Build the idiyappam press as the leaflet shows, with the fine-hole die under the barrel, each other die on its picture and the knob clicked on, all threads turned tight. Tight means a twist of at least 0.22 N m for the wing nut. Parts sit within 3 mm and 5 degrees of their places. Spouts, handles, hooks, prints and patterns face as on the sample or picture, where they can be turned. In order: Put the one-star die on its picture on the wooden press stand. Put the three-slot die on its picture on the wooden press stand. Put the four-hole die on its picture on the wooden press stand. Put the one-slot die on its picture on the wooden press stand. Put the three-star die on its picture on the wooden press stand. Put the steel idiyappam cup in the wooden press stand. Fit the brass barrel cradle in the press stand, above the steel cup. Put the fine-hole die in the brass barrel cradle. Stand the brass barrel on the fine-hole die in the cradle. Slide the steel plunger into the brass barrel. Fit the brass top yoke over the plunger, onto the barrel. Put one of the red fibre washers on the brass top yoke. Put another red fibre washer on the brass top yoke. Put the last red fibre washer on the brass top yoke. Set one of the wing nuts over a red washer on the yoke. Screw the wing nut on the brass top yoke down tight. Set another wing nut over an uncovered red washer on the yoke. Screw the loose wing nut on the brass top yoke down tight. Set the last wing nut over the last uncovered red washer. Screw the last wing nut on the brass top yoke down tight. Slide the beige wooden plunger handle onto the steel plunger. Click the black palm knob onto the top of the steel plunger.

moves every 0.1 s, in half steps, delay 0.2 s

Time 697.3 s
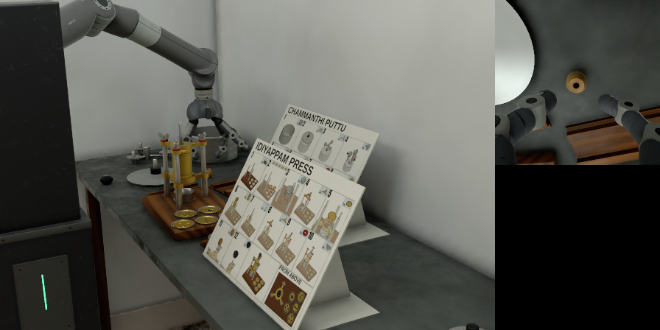C516 R465642769500600500597500526048t500463676i530625657m500535678r470623659e397529715

R501538498
R500526500
hold
R500502500
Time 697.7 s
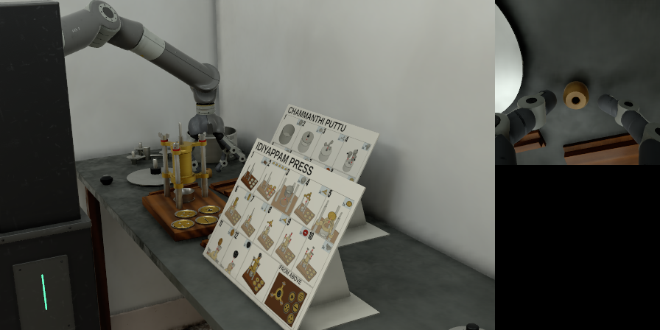C516 R466652769499600500597501526048t500463676i530625657m500535678r470623659e399535715

hold
R500500500
Rt500504500m500496500r500502498
hold
Rt500505500m500495500
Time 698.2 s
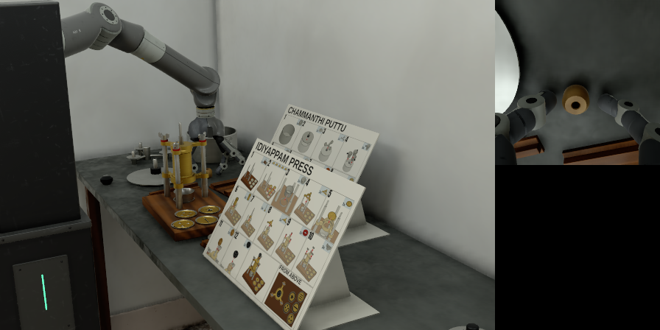C516 R466654769499600501597500526048t500463676i530625657m500535678r470623659e399535715

Rt500504500m500496500
Rt500504500m500496500
Rt500504500m500496500
Rt500504500m500496500
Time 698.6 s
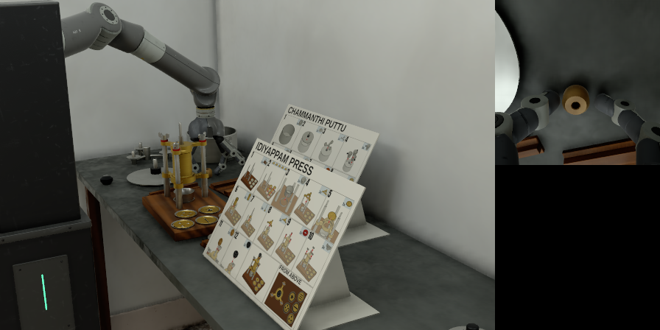C516 R466654769499600501597500526037t500469676i530625657m500529678r470622660e399535715

Rt500504500m500496500
Rt500504500m500496500
Rt500504500m500496500
Rt500499500m500499500
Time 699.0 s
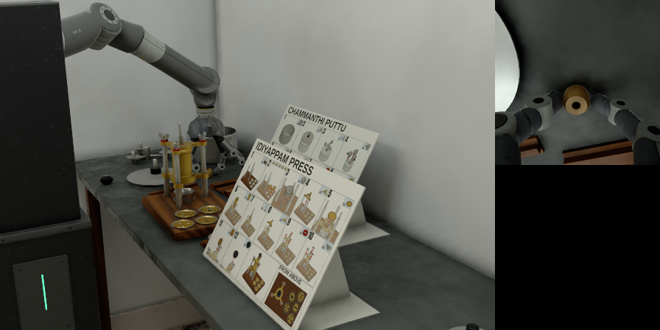C516 R466653769499600501597500526029t500472676i530625657m500525678r470622660e399535715

Rt500504499i500498502m500493498r500502498
Rt500509497i500493506m500485495r500498502
Rt500514495m500479492r500494505
Rt500514495i500492506r500492507
Rt500514495i500492506m500480492r500492506
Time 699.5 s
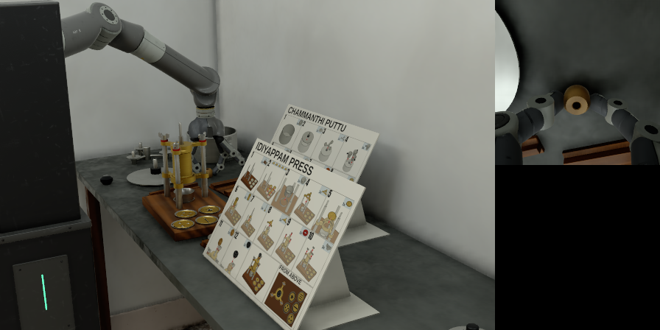C516 R466653769499600501597500526024t500474675i530620661m500522677r470619662e399535715

Ri500492506r500493505
Ri500492505m500479492r500494504
Ri500492505r500494504
R500496500i500492505
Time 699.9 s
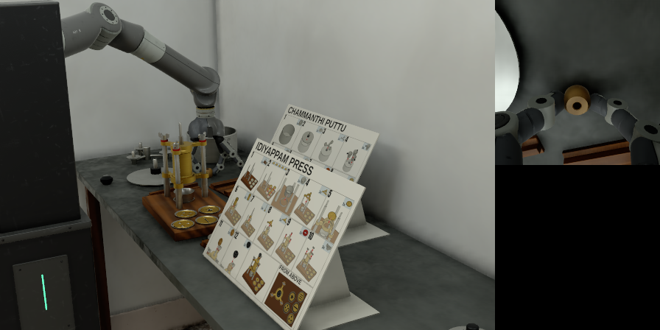C516 R466654769499600501597500526024t500475675i530611668m500522677r470610669e399535715

R500486500i500492505r500496502
R498470499i500492504
R498448490
R495432478i500496502r500496502
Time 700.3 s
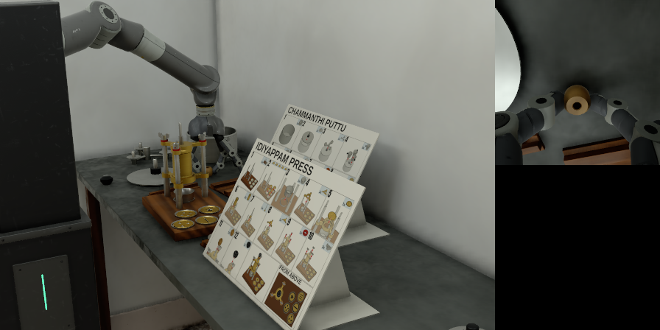C516 R466649769500600501597500526024t500475675i530599674m500522677r470604672e399532715

R493420450i500496502r500495502
R487416422500498500500e464398478
R483412408r500496502e462392468
R483412402497498500500r500495502
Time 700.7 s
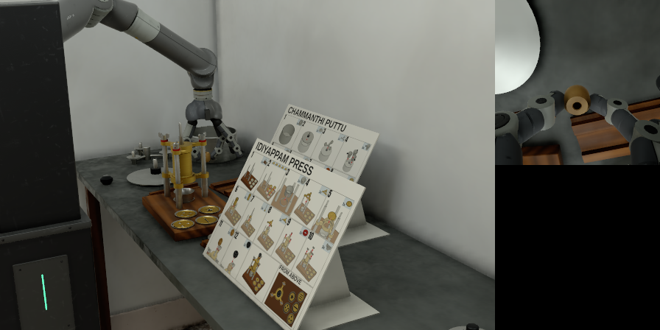C516 R464634759500600502596500526024t500475675i530596676m500522677r470599674e393513712

R483412402
R484414401
R484414401497498500500
R484412401
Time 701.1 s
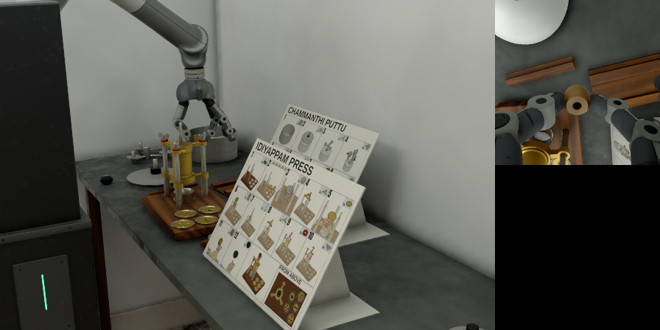C516 R460614738500600502596499527024t500475675i530595676m500522677r470595676e386490701

R483412402496498502500
R484414403496498502500
R484418403
R484424406497498500500
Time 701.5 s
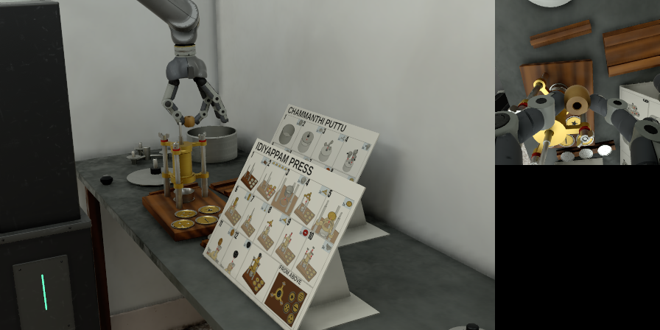C516 R456595716501600501596499529024t500475675i530595676m500522677r470594676e379472684

R487444422
R492470441497498503500
R497502466
R502524486497500500500
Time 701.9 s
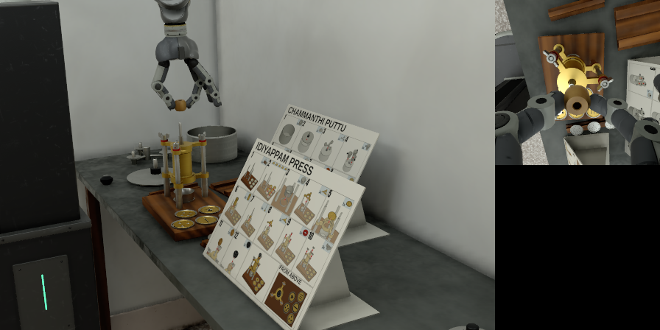C516 R453583699501600501595499530024t500475675i530595676m500522677r470594676e375461668

R501522496
hold
hold
hold
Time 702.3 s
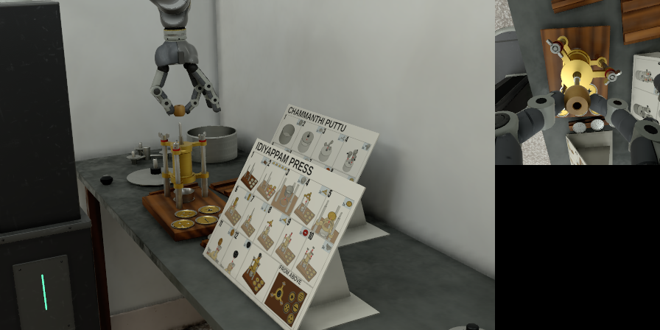C516 R453587697500600500595500530024t500475675i530595676m500522677r470594676e376462669

R500500500
R498508499502500501500
R500522497503500503500
R500532497504500501500
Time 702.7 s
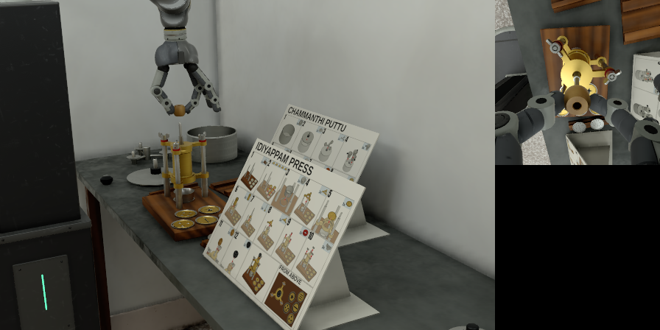C516 R453588697500600501595500530024t500475675i530595676m500522677r470594676e377462669

R500532500
R500530500
R498534499
R500534500
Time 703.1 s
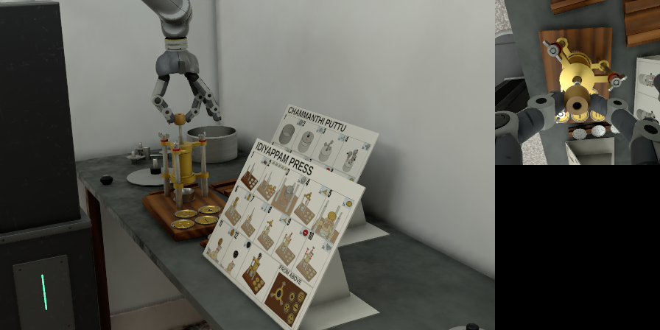C516 R453594697499600502595500530024t500475675i530595676m500522677r470594676e379464672

R500526500
R498518499
hold
hold
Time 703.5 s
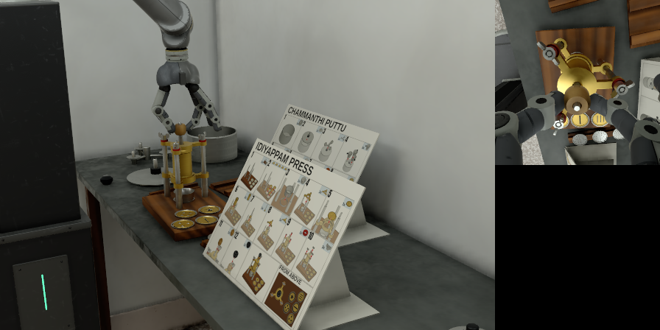C516 R453601697499600502595500530024t500475675i530595676m500522677r470594676e382466676

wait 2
Rt500510497m500484494
Rt500503499m500494498
Rt500499500m500501500
Rt500498500m500502500
Rt500497500m500503500
Rt500496500m500504500
Rt500493500i500515492m500507500r500514493
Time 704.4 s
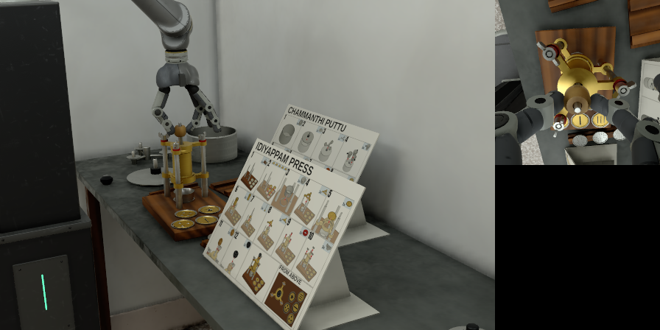C516 R453601697500600503595500530029t500472675i530595676m500525678r470594676e382466676

Rt500495500i500517491r500517491
Ri500517490r500517490
Ri500514490r500516489
Ri500512491r500514490
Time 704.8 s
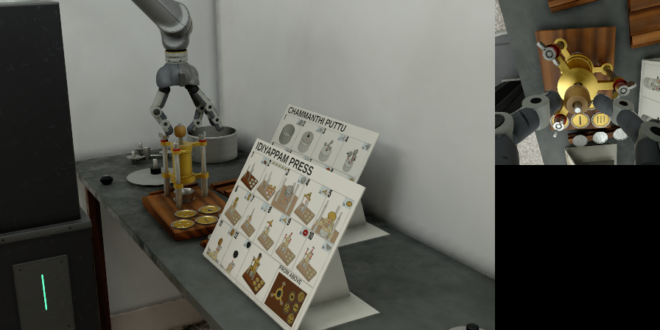C516 R453601697500600503595500530040t500467675i530609669m500531678r470607670e382466676

Ri500510492r500511492
Ri500506495
Ri500503497r500502498
hold
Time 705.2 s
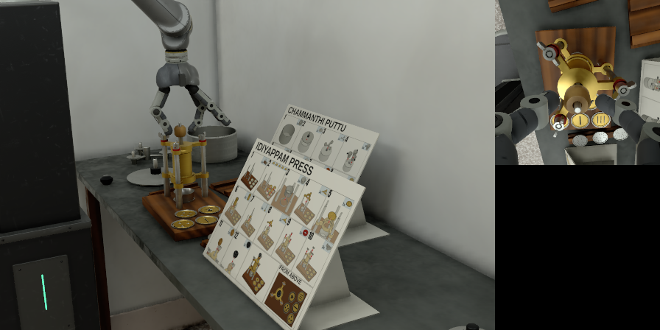C516 R453601697500600503595500530042t500467675i530623658m500532678r470623659e382466676

R500496500t500495500m500505500
R500480500t500493500i500504497m500507500r500503497
R500460500m500506500
R499442502i500503497
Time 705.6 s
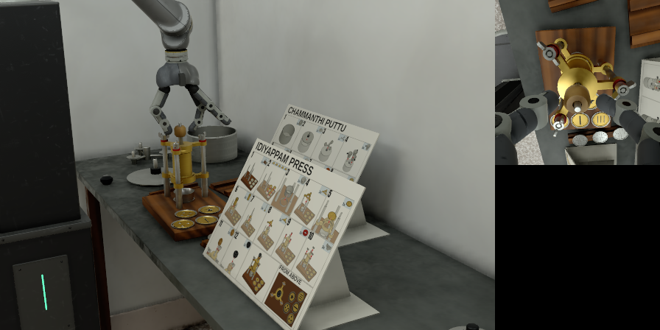C516 R453599697500600503595500530048t500463675i530622660m500535678r470622659e381466675

R496438505500498500500
R486462514499492502500
R470494527499486502500
R450526547499476502500e480506517
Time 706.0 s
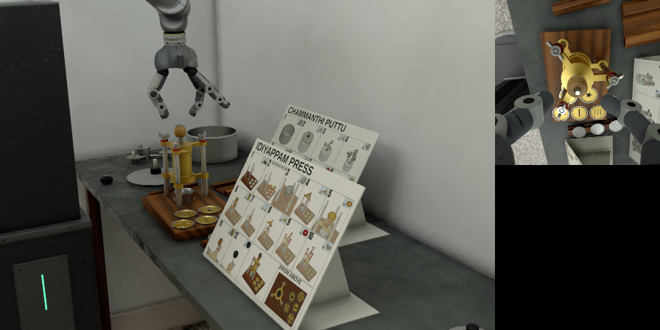C516 R451588699499600503594500534055t500460675i530625657m500538678r470622659e377461668

R436548561500470500500
R425560571498466499500
R423564574498462499500
R420566577500460500500
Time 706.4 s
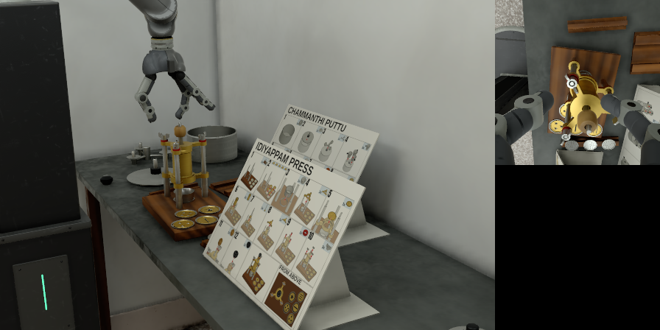C516 R439597710499600502585500552055t500460675i530625657m500538678r470622659e373464674

R419566576500462500500
R420566574501462498500
R419566576503462500500
R419566576502462501500
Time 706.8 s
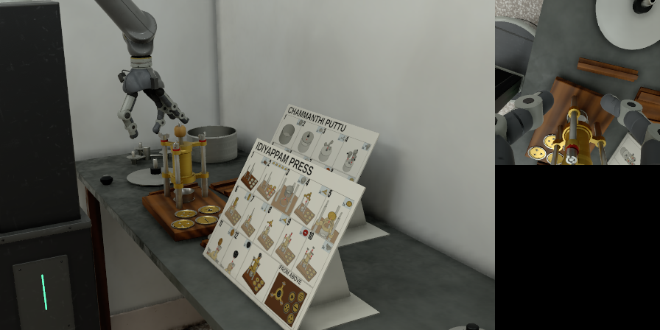C516 R421611727499600500566500575055t500460675i530625657m500538678r470622659e368471684

R422564575500462500500
R420566577501462498500
R420566577503462500500
R425560571503464500500
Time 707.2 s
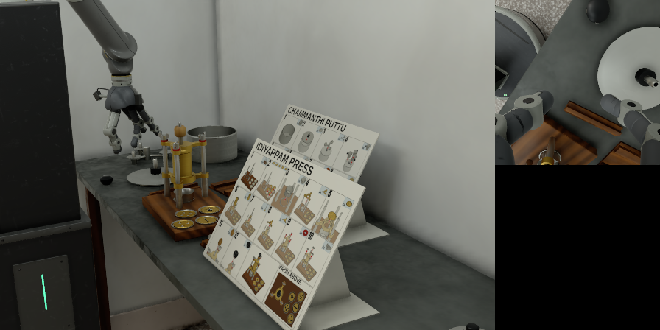C516 R403626744499600499542501591055t500460675i530625657m500538678r470622659e363481696

R435554563503468500500
R450540547502476501500
R466526532500486500500
R484512516503494500500
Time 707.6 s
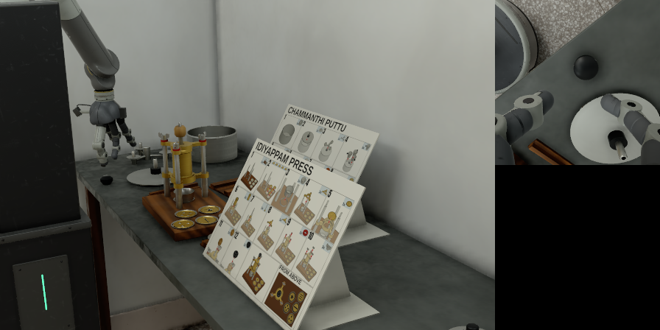C516 R389638757499600499519501598055t500460675i530625657m500538678r470622659e359491704

R496504505503498500500
hold
hold
R501524498
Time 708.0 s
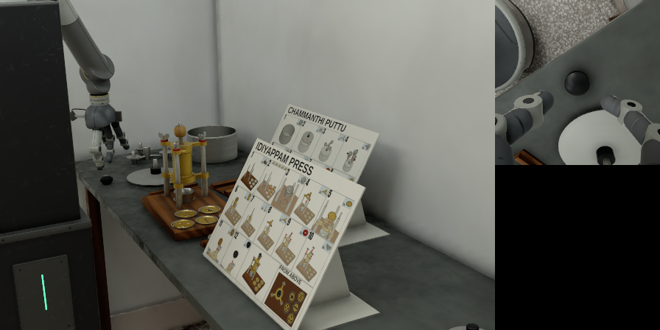C516 R387640759500600500516500599055t500460675i530625657m500538678r470622659e358493705

R503546500e501532521
R502554501
R500550503
R501538498
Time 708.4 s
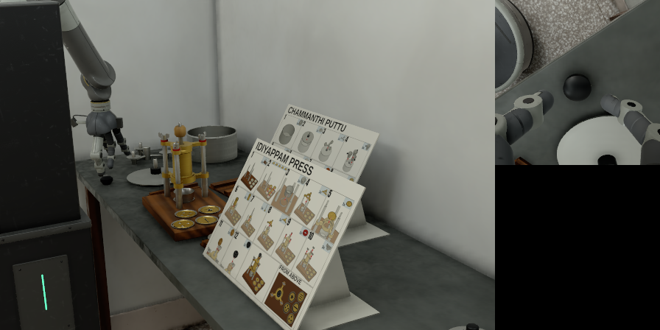C516 R387649760500600500516500599055t500460675i530625657m500538678r470622659e358499709

R501524498
R500512500
hold
hold
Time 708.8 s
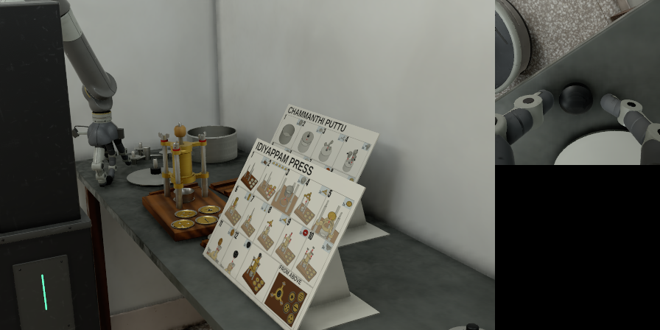C516 R387654759500600500516500599055t500460675i530625657m500538678r470622659e359503711

hold
R497498500
hold
R497500500
hold
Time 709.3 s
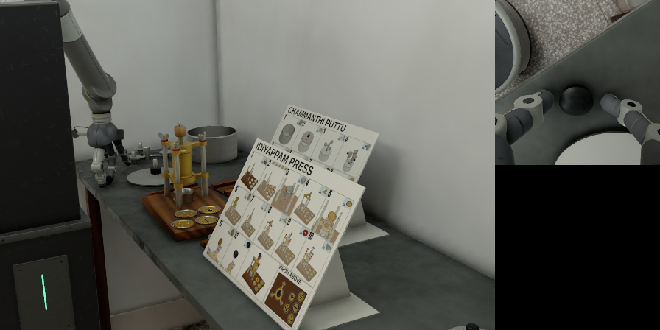C516 R387654759500600500516500599055t500460675i530625657m500538678r470622659e359503711

hold
hold
Rt500504500m500495500r500503497
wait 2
Rt500504500m500495500r500503497
Rt500504500m500495500
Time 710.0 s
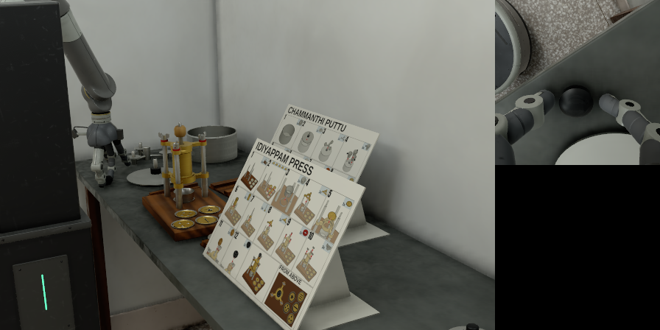C516 R386654759500600500516500599048t500463675i530625657m500534678r470622660e359503711

Rt500504500m500495500
Rt500504500m500495500
Rt500504500m500495500
Rt500504500m500495500
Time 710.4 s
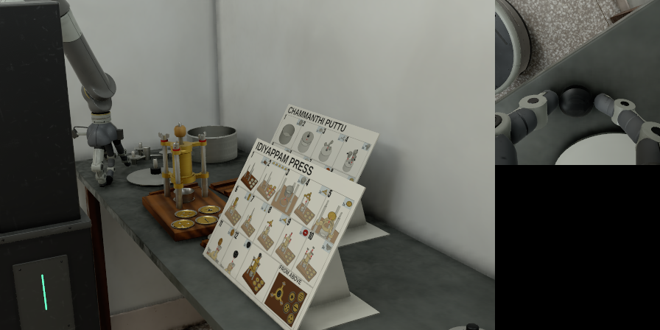C516 R386654759500600500516500599038t500467675i530625657m500528678r470621660e359503711

Rt500508498i500497503m500486496r500502498
Rt500519494i500493506m500470488r500499501
Rt500527489i500493506m500459479r500495504
Ri500492506m500460480r500493506
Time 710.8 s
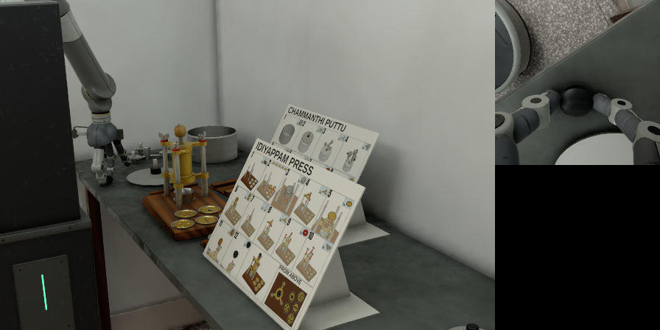C516 R386654759500600500516500599034t500469675i530623659m500526678r470620661e359503711

Rt500528489i500492506m500459480r500492506
Ri500492506r500493505
Ri500492505r500495503
Ri500492505
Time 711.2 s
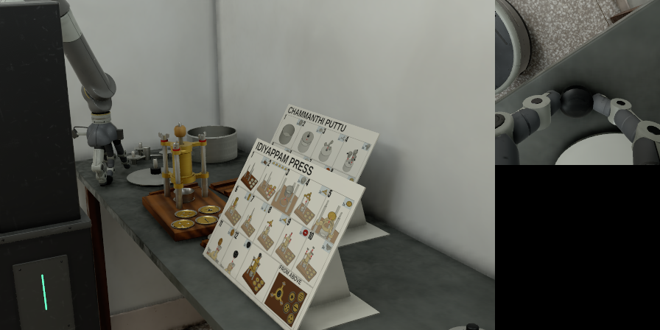C516 R386654759500600500516500599032t500470675i530612667m500526678r470608670e359503711

R500492500i500492505r500501499
R500478500i500492505
R503458497i500492504
R507438495
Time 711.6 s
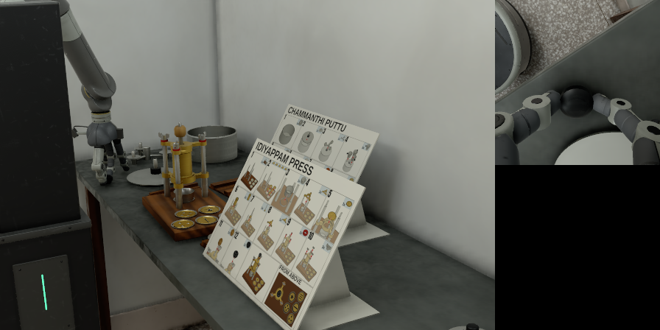C516 R387652759500600500516500599032t500470675i530603672m500525678r470603673e359501711

R522428480
R545424459500498500500t500527490i500496502
R566422440
R575422432
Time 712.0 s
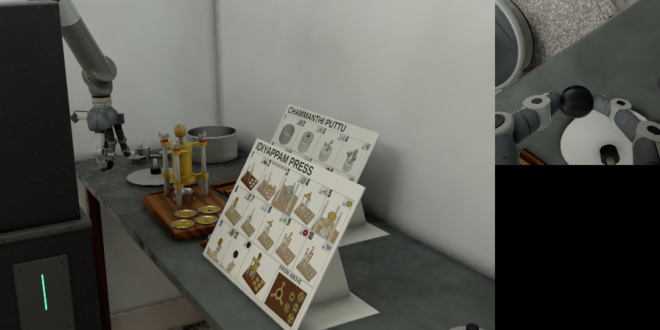C516 R393635753500600501515499599032t500470675i530596676m500525678r470603673e361489703

R577422426498498499500
R577424426
R579424428
R579424428
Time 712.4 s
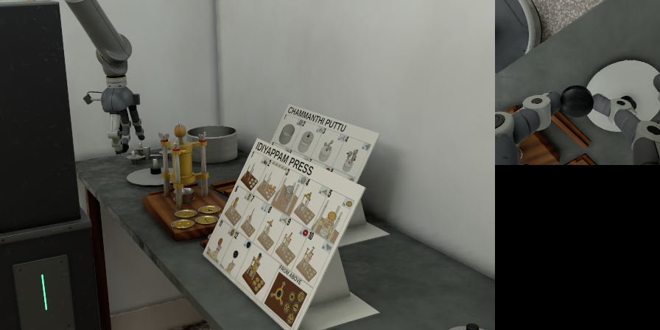C516 R410618737500600501514499599032t500470675i530595677m500525678r470603673e369474689

R579424428497498500500
R577426426
R580428426
R584430424498498499500
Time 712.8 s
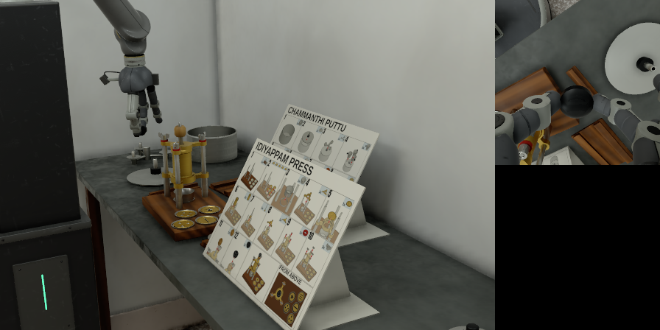C516 R425603723500600501513499599032t500470675i530594677m500525678r470603673e375464674

R584432424
R581434424
R575444432497498500500
R563462443
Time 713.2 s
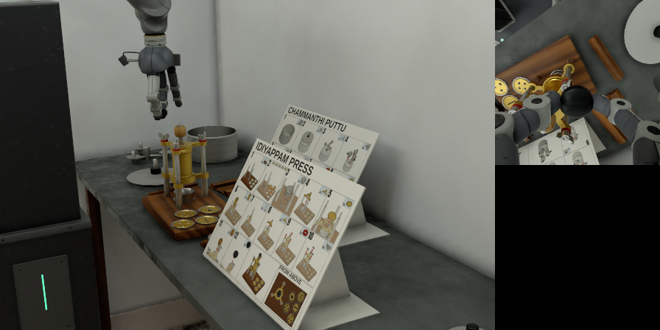C516 R443588707500600501512499599032t500470675i530594677m500525678r470603673e379458660

R543488461
R524514481
R509522492
R503514497
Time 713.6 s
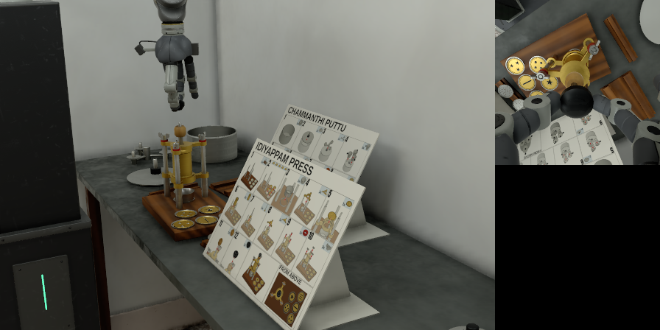C516 R453585697500600500511500599032t500470675i530594677m500525678r470603673e382458658

hold
hold
hold
R500516503t500532487m500453474
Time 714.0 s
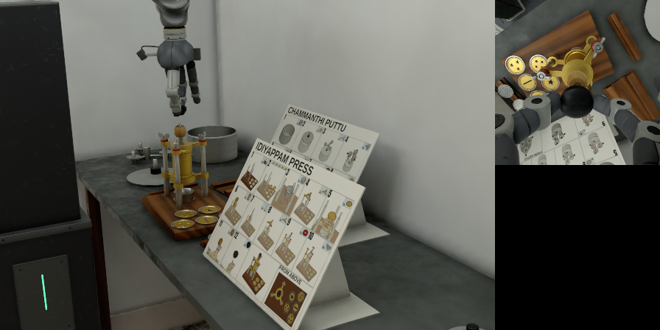C516 R453586697500600500511500599032t500470675i530594677m500525678r470603673e383458659

R499530502t500533487m500451473e505510522
R499532502t500533486e505510522
R499524502e504508514
R500520497m500451472e505506509
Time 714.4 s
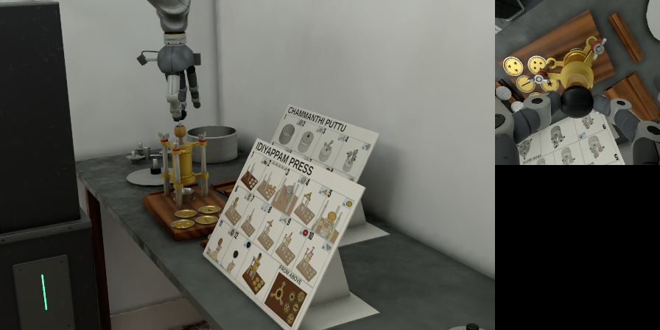C516 R453591698500600500511500599032t500470675i530594677m500526677r470603673e384460663

R500518497e505504509
R500518500
R499520502
R499526502500500500500
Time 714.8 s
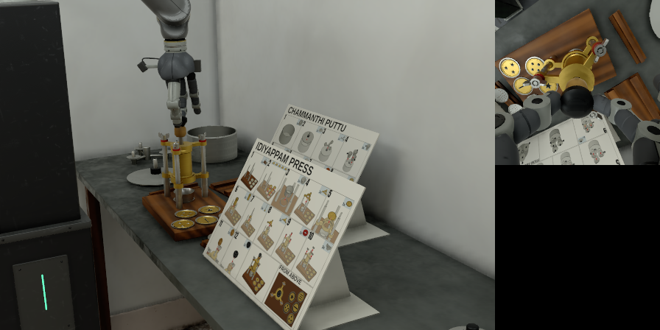C516 R453594697501600500511499599032t500470674i530594677m500525677r470603673e385461665

R497532500
R497532500
hold
hold
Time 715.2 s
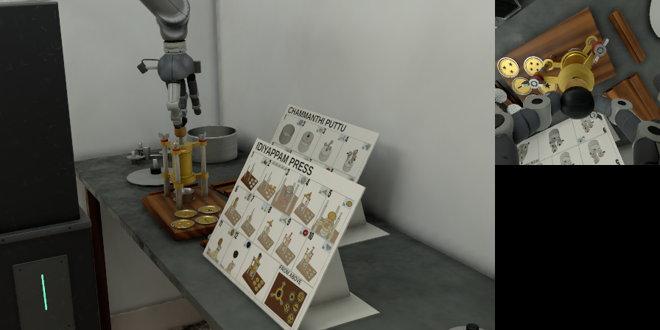C516 R453595697501600501511499599031t500471674i530594677m500526676r470603673e385461665

R497516500m500451474
R497504500
R500492500
R500482500
R500482500
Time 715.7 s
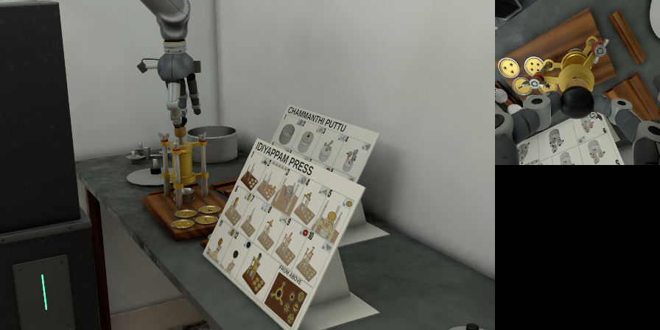C516 R453594697500600500511500599032t500470674i530594677m500526677r470603673e385461664

hold
hold
hold
hold
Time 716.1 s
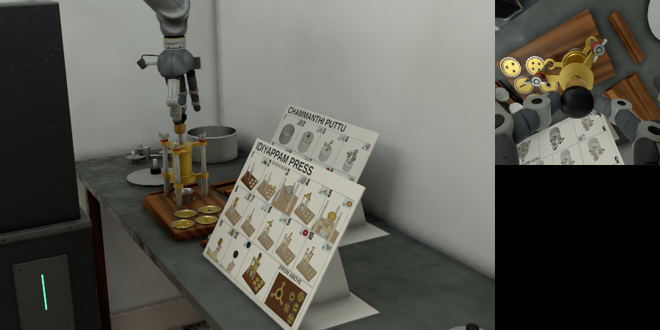C516 R453592697501600500511500599032t500470674i530594677m500526677r470603673e384460663

R498506499
R500512500
R500510500
hold
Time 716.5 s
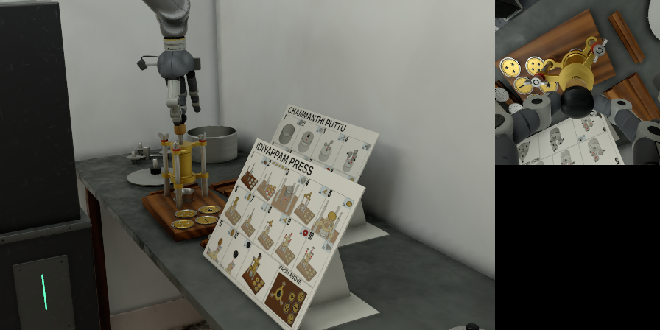C516 R453594697500600500511500599032t500470674i530594677m500526677r470603673e385461664

R498496499
hold
R500498500
hold
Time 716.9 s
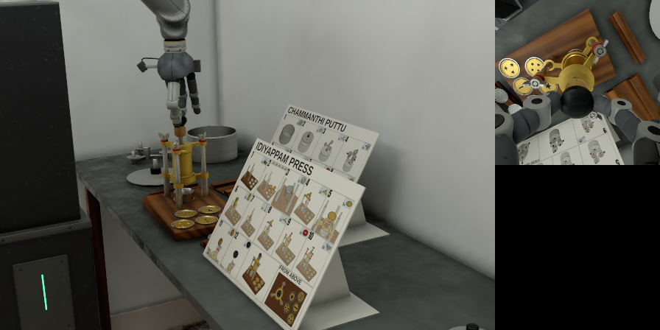C516 R453594697500600500511499599032t500470674i530594677m500526677r470603673e385461664

R500500500t500517495m500473490r500503498
Rt500499500m500499500r500501500
Rt500499500m500501500
Rt500498500m500502500
Rt500497500m500503500
Rt500494500i500509496m500507500r500506496
